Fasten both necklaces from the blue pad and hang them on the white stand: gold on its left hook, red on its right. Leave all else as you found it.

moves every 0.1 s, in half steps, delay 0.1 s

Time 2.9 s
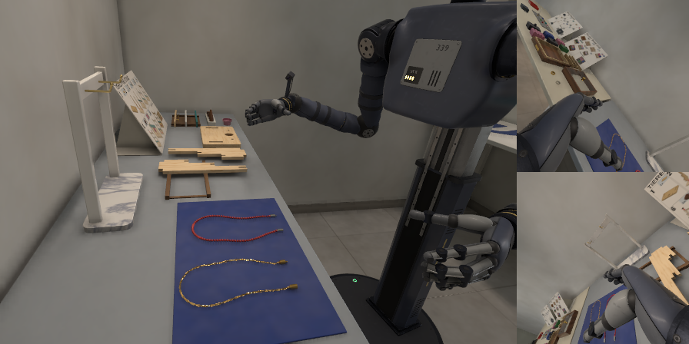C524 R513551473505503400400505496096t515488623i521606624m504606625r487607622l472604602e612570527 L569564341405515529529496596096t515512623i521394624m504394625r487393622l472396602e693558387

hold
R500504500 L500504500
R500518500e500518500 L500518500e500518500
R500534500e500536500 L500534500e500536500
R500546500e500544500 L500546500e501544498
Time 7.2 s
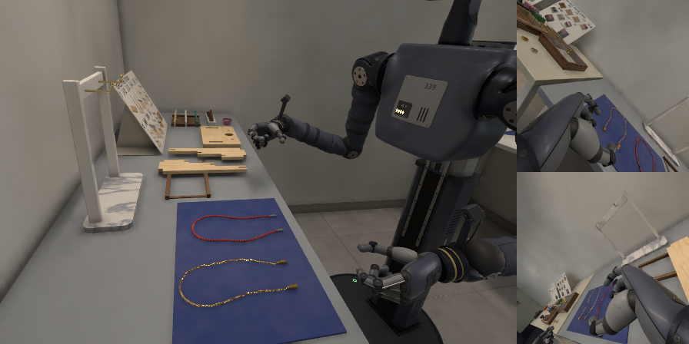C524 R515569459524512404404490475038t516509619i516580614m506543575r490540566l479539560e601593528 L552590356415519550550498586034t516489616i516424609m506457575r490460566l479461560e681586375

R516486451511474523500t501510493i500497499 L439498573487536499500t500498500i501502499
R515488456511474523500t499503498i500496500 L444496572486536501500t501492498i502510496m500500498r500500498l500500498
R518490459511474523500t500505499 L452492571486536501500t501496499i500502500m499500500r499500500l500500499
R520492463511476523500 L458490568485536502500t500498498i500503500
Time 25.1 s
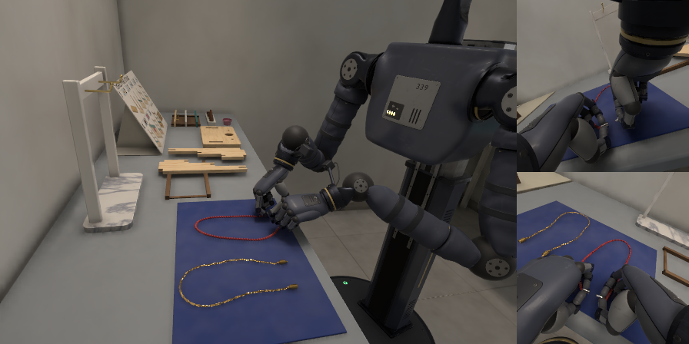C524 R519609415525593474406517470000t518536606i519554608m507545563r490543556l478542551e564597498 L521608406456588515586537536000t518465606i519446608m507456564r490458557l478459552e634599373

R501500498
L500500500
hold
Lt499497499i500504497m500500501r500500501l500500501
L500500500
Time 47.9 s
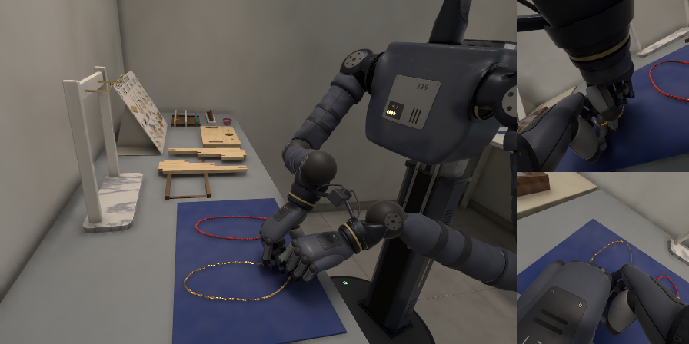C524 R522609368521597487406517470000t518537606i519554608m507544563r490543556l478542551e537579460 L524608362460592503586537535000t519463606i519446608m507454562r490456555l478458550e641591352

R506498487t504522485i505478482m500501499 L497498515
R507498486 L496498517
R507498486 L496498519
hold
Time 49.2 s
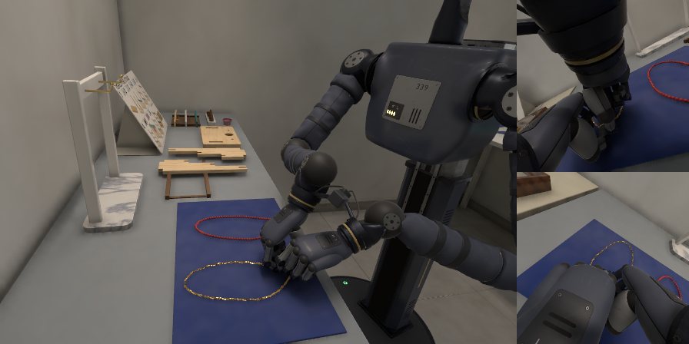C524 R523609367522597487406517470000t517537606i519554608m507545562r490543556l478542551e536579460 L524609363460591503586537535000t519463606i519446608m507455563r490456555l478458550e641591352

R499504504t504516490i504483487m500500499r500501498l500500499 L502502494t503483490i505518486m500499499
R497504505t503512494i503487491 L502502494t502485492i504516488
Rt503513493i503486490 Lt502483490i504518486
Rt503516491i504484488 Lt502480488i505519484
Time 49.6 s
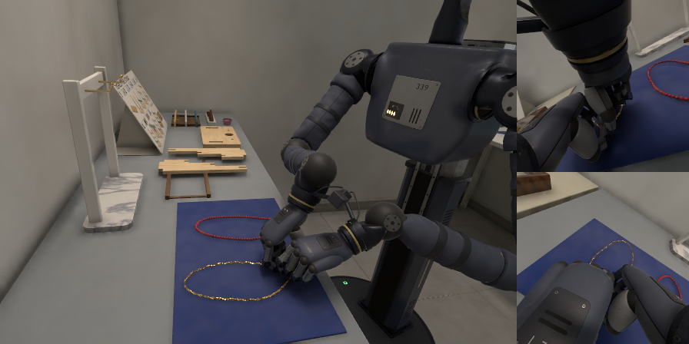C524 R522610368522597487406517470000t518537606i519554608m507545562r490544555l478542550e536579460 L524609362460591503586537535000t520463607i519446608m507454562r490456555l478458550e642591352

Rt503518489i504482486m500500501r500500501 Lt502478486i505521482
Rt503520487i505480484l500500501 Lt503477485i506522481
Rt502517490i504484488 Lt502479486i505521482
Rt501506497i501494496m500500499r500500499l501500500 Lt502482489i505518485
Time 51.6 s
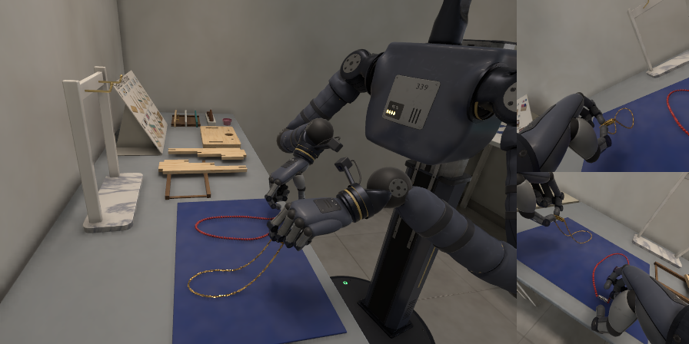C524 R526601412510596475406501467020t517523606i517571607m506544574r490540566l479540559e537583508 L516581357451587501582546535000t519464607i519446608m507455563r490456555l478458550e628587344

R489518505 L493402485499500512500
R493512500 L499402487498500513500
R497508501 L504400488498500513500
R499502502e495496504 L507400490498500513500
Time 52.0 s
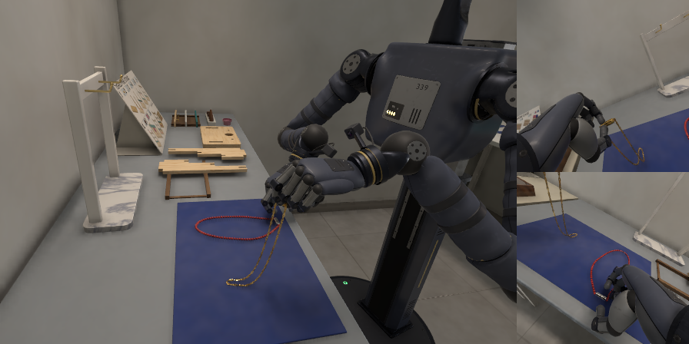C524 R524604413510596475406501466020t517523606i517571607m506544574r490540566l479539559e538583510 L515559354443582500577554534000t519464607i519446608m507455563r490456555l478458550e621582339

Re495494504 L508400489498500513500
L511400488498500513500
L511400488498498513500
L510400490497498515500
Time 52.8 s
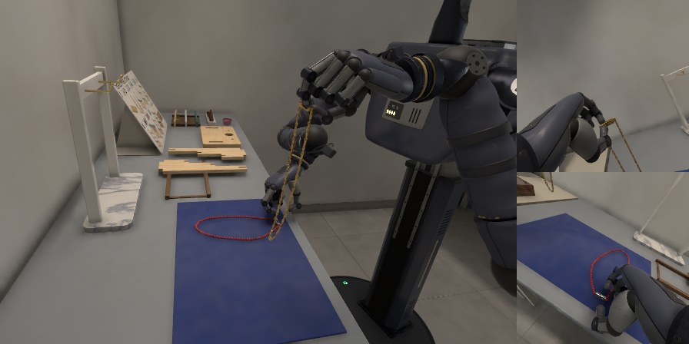C524 R524604413510596475406501466020t517523606i517571607m506544574r490540566l479539559e537582511 L518521350429571497566568533000t519464607i519446608m507455563r490456555l478458550e606569331

L501492498
hold
hold
hold
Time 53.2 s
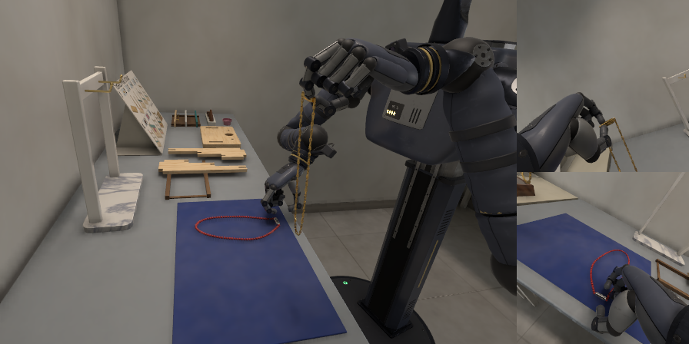C524 R524604413510596475406501466020t517523606i517571607m506544574r490540566l479539559e537582511 L518519350429570496566568533000t519464607i519446608m507455563r490456555l478458550e605568330

hold
hold
hold
hold
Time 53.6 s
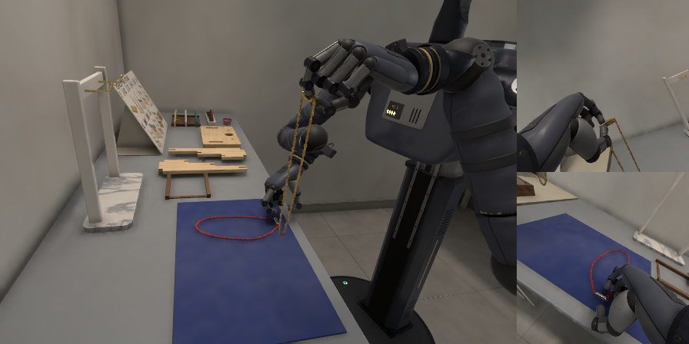C524 R524604413510596475406501466020t517523606i517571607m506544574r490540566l479539559e537582511 L518519350429570496565568533000t519464607i519446608m507455563r490456555l478458550e605568330

hold
Lt499491496
hold
hold
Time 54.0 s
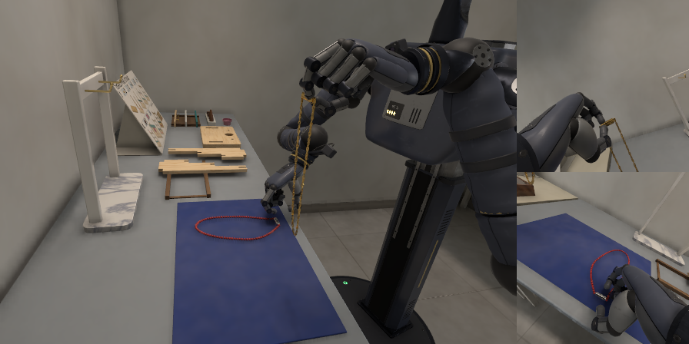C524 R524604413510596475406501466020t517523606i517571607m506544574r490540566l479539559e537582511 L518519350429570496565568533000t518464607i519446608m507455563r490456555l478458550e605568330

hold
hold
hold
hold
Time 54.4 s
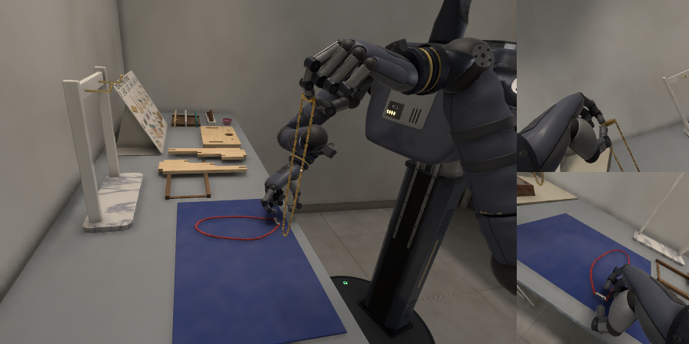C524 R524604413510596475406501466020t517523606i517571607m506544574r490540566l479539559e537582511 L518519350429570496565568533000t518464607i519446608m507455563r490456555l478458550e605568330

hold
hold
hold
hold
R496510499499504502500t501505500i500496500
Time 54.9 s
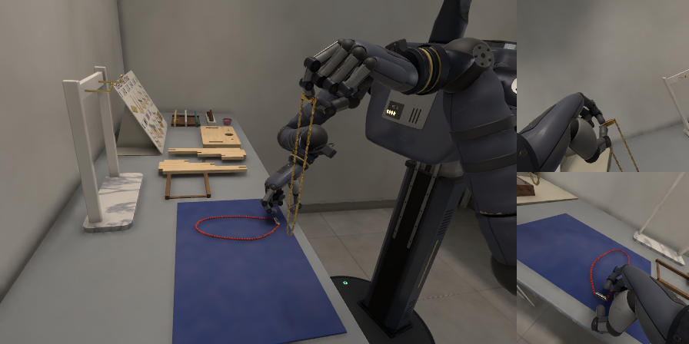C524 R524604413510596475406501466020t517523606i517571607m506544574r490540566l479539559e537582511 L518519350429570496565568533000t518464607i519446608m507455563r490456555l478458550e605568330

R492518502499506502500
R488526504499508502500i500496500
R485528504499508502500i500497500
R491524503500506500500t500501500
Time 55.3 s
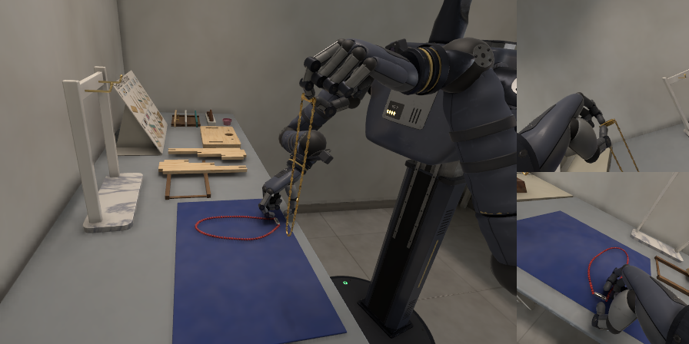C524 R522608413508596474404500471013t517528606i517567607m506544574r490540566l479539559e539583512 L518519350429570496565568533000t518464607i519446608m507455563r490456555l478458550e605568330

R494516501t500498500i500499500
R496510499t500501499i501497499m500500499r500500499l500500499
R497508501t500501500i500499500m499500500r500501500l501500500
Rt500504499i500497499m500500499r500500499
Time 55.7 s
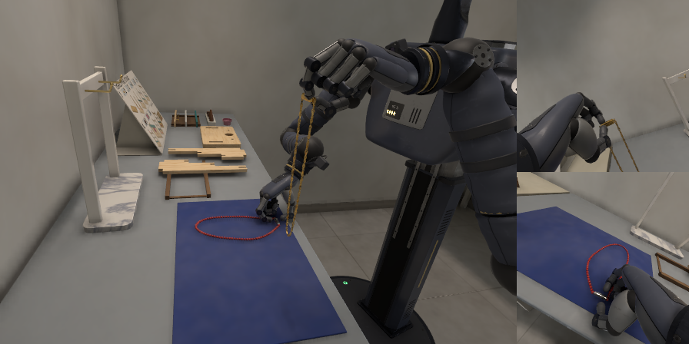C524 R520612413507596474404500473011t517528606i518564607m506544574r490540565l479539559e540584512 L518519350429570496565568533000t518464607i519446608m507455563r490456555l478458550e605568330

Rt500500501i500501501m500500501r500500501l500500501
Rt500500501i500501501
hold
Rt500503500i500496500
Rt500504500i500495500
Rt500504500i500495500
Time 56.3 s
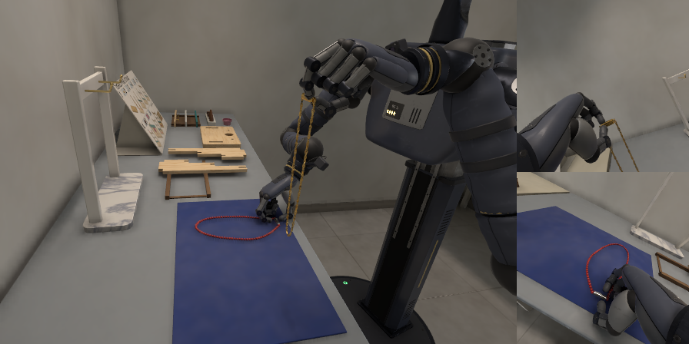C524 R520612413507596473404500473009t517530606i518564608m506544574r490540566l479539560e540584513 L518519350429570496565568533000t518464607i519446608m507455563r490456555l478458550e605568330

Rt500503500i501495500
Ri501495500
Rt500502500i501495500
Rt500502500i500495500
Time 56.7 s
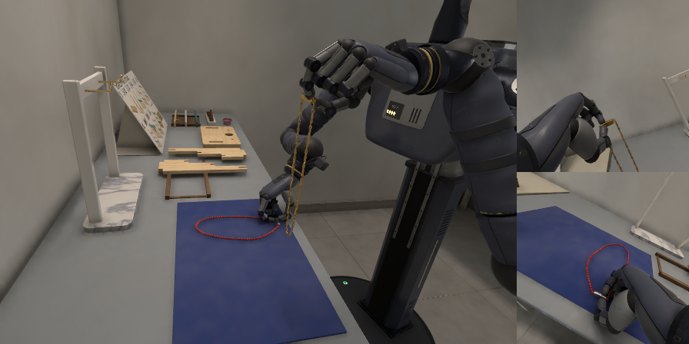C524 R520612413507596473404500473001t518535606i519557608m506544574r490540566l479539560e540584513 L518519350429570496565568533000t518464607i519446608m507455563r490456555l478458550e605568330

Rt500500499i500498499
R500502500t501504497i501495496m500500498r500500498l500500498
Rt501508495i502492494m500500497r500500497l501500497
Rt501509495i502491495m500500497
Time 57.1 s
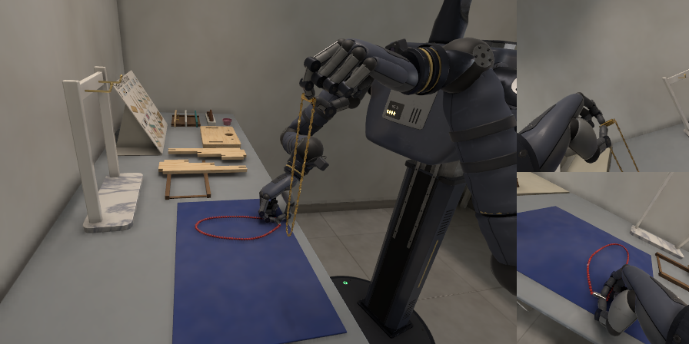C524 R520612413507596474404500473000t518535605i519555607m506544573r490540565l478539559e540584513 L518519350429570496565568533000t518464607i519446608m507455563r490456555l478458550e605568330

R500494500t501510496i502491496m500500497r500500497l501501497
R500488500t500506497i500494497m500500497r500500497
R493478500498500503500t500504498i498496498m500500497r500500497l500500498
R483466500498500506500m500500497r500500497l500500498
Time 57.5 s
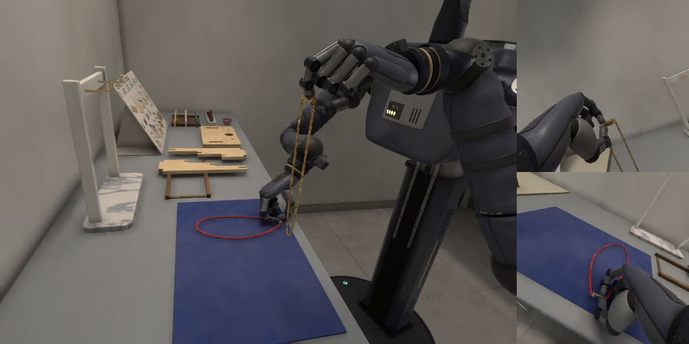C524 R520611413507596473404500473000t518536606i522554607m506544570r491540562l479540556e540584512 L518519350429570496565568533000t518464607i519446608m507455563r490456555l478458550e605568330

R473450501499498509500m500500497l500500498e473484493
R467436499499498512500t501504499m500500497r500501497l500501498e464478492
R460424499498498513500
R457416499499498516500m500500497l500501498
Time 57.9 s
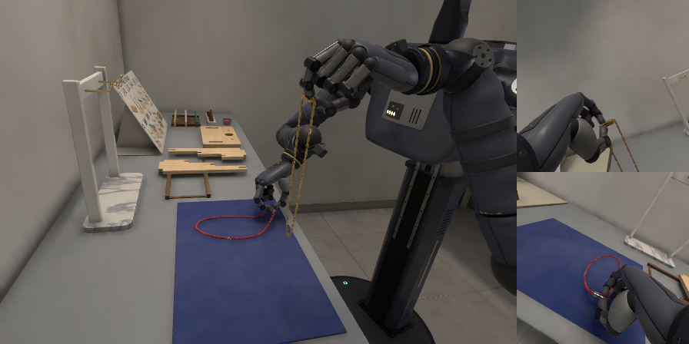C524 R515601413501596472404493472000t517536605i519554608m506544566r491540559l479540553e535581511 L518519350429570496565568533000t518464607i519446608m507455563r490456555l478458550e605568330

R457412502497498518500t501504498m500501498r499501499 Li503513490
R462410503496496519500
R465410505497496522500e463466494
R467408506497498522500r500501499l500501500e463464494 Lt500492497i503511491
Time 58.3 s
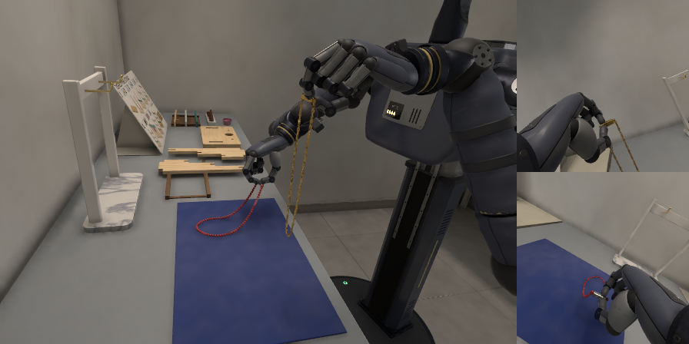C524 R505582413489595470407480470000t518536606i519554608m506545563r490541557l478541551e527575509 L518519350429570496565568533000t518464607i519446608m507455563r490456555l478458550e605568330

R468408507497498522500e466464493
R471408507496496524500e469462496
R473408508497496525500e470462498
R474408509497496525500e472462498
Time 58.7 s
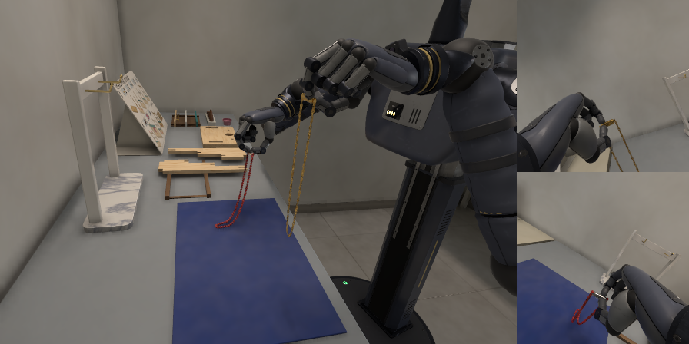C524 R498562415474591467412464469000t518536606i519554608m506545563r490542556l478542551e520567508 L518519350429570496565568533000t518464607i519446608m507455563r490456555l478458550e605568330

R474408509496496524500e474462499 L502500501498498499500
R473408508496496524500e474460502 L501500503497494498500
R472408509497498525500e476458503 L498498503492492497500
R473410511497498525500 L498498503489490495500
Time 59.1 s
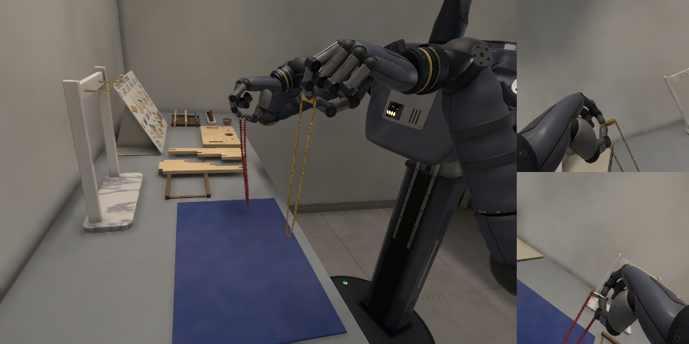C524 R490538416457583464423446467000t518536606i519554608m506545563r490542556l478542551e512556507 L518519350430571493565568533000t518464607i519446608m507455563r490456555l478458550e603567330

R477420508497496522500 L499500504489488495500
R481434506497496518500 L499500504489488495500
R485452504496498512500 L501498503492490494500
R491468503496500509500 L500498500495494497500
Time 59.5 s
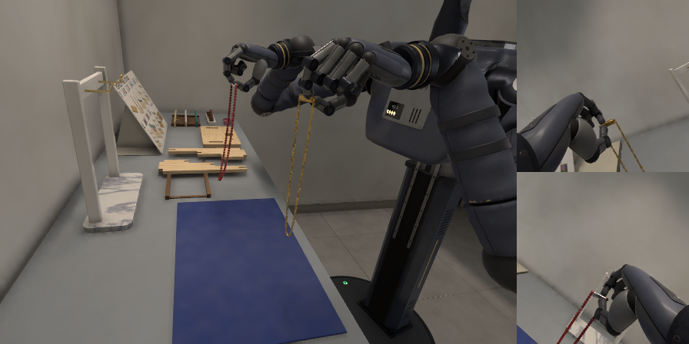C524 R486523418447575462432435467000t518536606i519554608m506545563r490542556l478542551e510551508 L518519350433572483565568533000t518464607i519446608m507455563r490456555l478458550e600565330

R494482501498500506500 L500500500497496498500
R500494500
L502500501500500500500
hold
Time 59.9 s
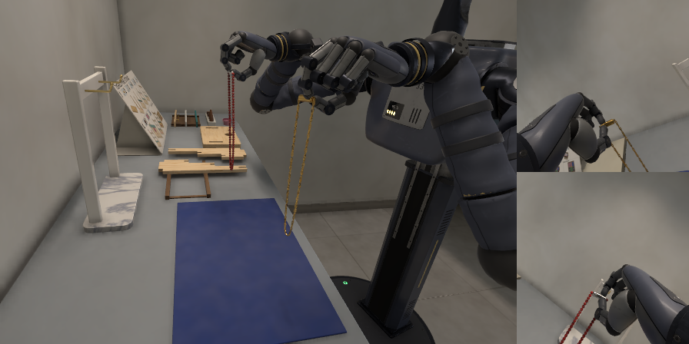C524 R484519418444572461435432468000t518536606i519554608m506545563r490542556l478542551e509549508 L518519350435573478565568533000t518464607i519446608m507455563r490456555l478458550e598563330

hold
R500500500 L500498500
B500500499
B503500489
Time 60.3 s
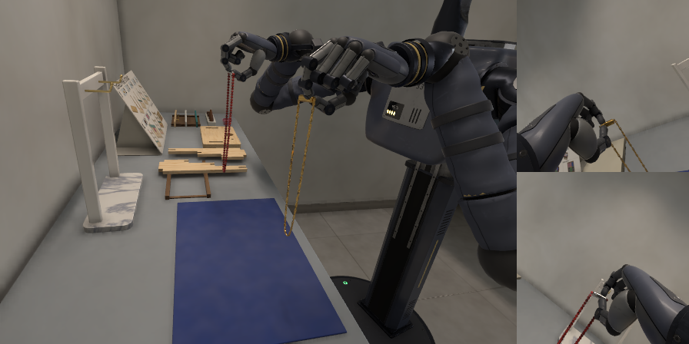C524 R484519418444572460435432468000t518536606i519554608m506545563r490542556l478542551e509549508 L518519350435573479565568533000t518464607i519446608m507455563r490456555l478458550e598564330

B507500472
L495502504 B511500456
R494502506 L492502505 B513499450
B513500452
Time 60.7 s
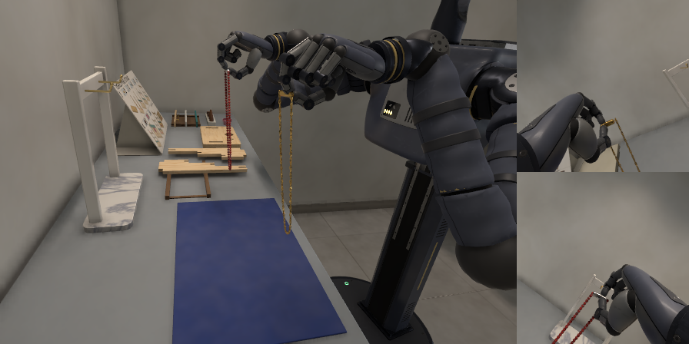C524 R480519428440572465432431473000t518536606i519554608m506545563r490542556l478542551e512549516 L509519358433573484568568528000t518464607i519446608m507455563r490456555l478458550e586564332

B510500464
B505500481
R507498494 L506498496
L506498496
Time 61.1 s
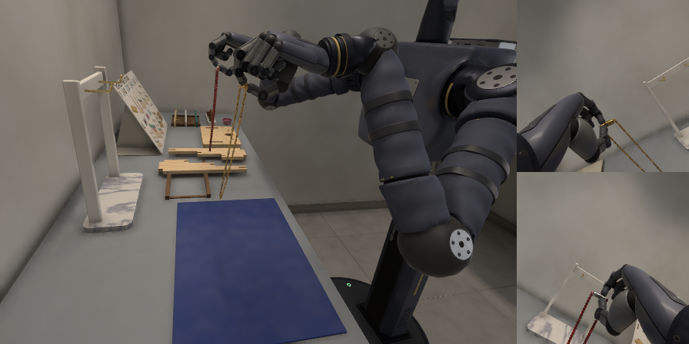C524 R474519443437573472430432481000t518536606i519554608m506545563r490542556l478542551e517549527 L494519370432573491571568520000t518464607i519446608m507455563r490456555l478458550e570563335

R501498498
hold
hold
hold
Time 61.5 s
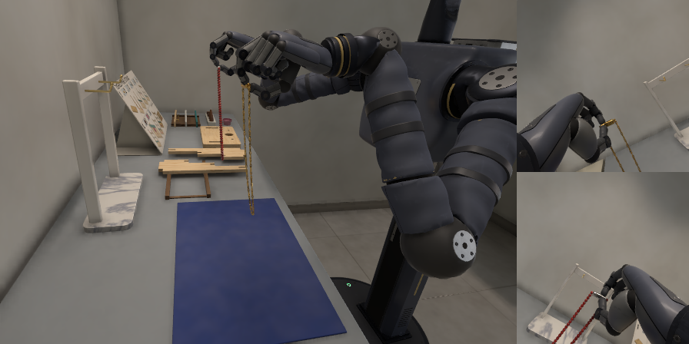C524 R475519443437573472430432481000t518536606i519554608m506545563r490542556l478542551e516549526 L495519369432573491570568520000t518464607i519446608m507455563r490456555l478458550e570564335

R503498499
hold
hold
hold
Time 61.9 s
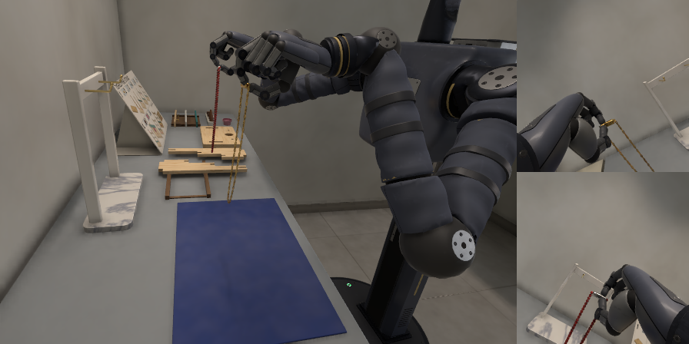C524 R475519443437572472430432481000t518536606i519554608m506545563r490542556l478542551e516549526 L495519370432573491570568520000t518464607i519446608m507455563r490456555l478458550e570564335

hold
hold
hold
hold
